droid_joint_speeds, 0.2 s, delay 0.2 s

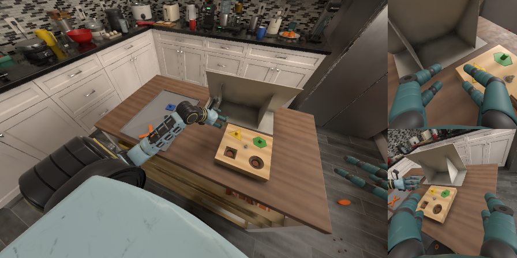R joints -15 60 26 133 -91 55 -87, 463 -239 1113, 64 60 -47, 53 -79 -29, 112, tips 19 -66 131, 19 66 131, -19 66 131, -19 -66 131. L joints 4 27 -8 121 30 -62 91, 551 193 975, 76 -31 -57, -37 -93 0, 38, tips 19 27 131, 19 -27 131, -19 -27 131, -19 27 131. Torso joints 738. Base. Head 35 51. Camera 114 43 1432, 51 36 -78, 57 -82 0

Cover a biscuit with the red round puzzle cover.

[-0.01, 0.00, -0.01, 0.00, -0.01, -0.01, -0.01, 0.00, 0.000, 0.000, 0.000, 0.000, 0.000, 0.000, 0.000, 0.000, 0.000, 0.000, 0.000, 0.000, -0.33, 0.04, 0.44, 0.05, -0.19, 0.05, 0.27, 0.66, 0.000, 0.000, 0.000, 0.000, 0.000, 0.000, 0.000, 0.000, 0.000, 0.000, 0.000, 0.000, 0.004, 0.000, 0.000, 0.00, 0.00, 0.00]
